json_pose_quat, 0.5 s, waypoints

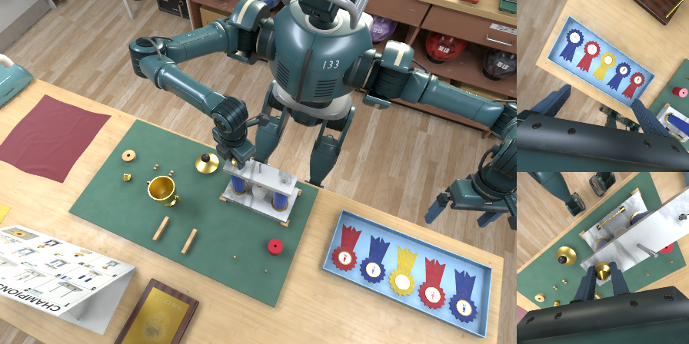R 417 -82 225, -1 0 -100, 37 93 0, 26. L 382 462 295, 20 7 -98, 34 -94 1, 110. Base. Camera 771 136 984, -41 -18 -90, -41 91 1
{"right": {"position": [0.417, -0.082, 0.225], "rotation": [0.004, -0.190, -0.982, -0.001], "gripper": 0.026}, "left": {"position": [0.382, 0.462, 0.295], "rotation": [0.015, -0.979, -0.172, -0.105], "gripper": 0.110}, "base": [0.000, 0.000, 0.000]}

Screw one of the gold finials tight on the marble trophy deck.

{"right": {"position": [0.418, -0.082, 0.225], "rotation": [0.002, -0.670, -0.742, -0.003], "gripper": 0.000}}
